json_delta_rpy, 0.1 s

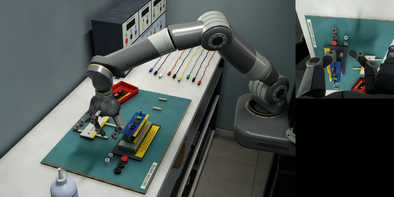R 635 274 159, -1 -1 -100, 100 -10 -1, 27, tips 0 -26 176, 30 125 157, 0 24 178, -30 124 157. Base. Camera 207 1214 992, 23 -80 -55, -96 -27 -1

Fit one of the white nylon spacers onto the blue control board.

{"arm": {"position": {"x": 1.3, "y": 3.6, "z": -22.4}}}
